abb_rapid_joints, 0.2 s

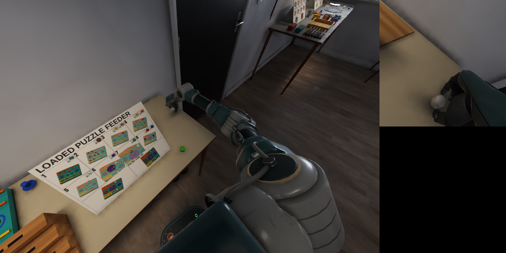R joints 40 36 -37 61 52 -48 -6, 673 -296 38, 1 0 -100, 98 21 0, 21, tips 15 22 124, 15 72 125, 6 43 74, -10 41 66, -21 39 60. Torso joints 759. Base. Head -34 54. Camera 114 -46 690, 48 -33 -82, -57 -82 0
MoveAbsJ [40.1,36.4,-36.8,61.1,51.8,-47.9,-5.8], vmax, fine, tool0;
g_MoveTo 20.8;
Set_thumb [14.9,22.0,124.2];
Set_index [15.4,72.4,124.9];
Set_middle [6.0,43.1,74.1];
Set_ring [-9.6,40.6,65.7];
Set_little [-21.4,38.9,59.6];
Set_torso [759.5];
Set_base [0.0,0.0,0.0];
Set_head [-34.5,54.5];

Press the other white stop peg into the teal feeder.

MoveAbsJ [39.9,36.3,-36.8,61.0,51.5,-47.5,-5.7], vmax, fine, tool0;
g_MoveTo 20.7;
Set_thumb [15.5,22.3,124.2];
Set_index [15.3,72.1,124.8];
Set_middle [5.9,43.3,74.2];
Set_ring [-9.7,40.4,65.4];
Set_little [-21.1,38.9,59.5];
Set_base [-0.1,0.0,0.0];
Set_head [-34.4,54.5];
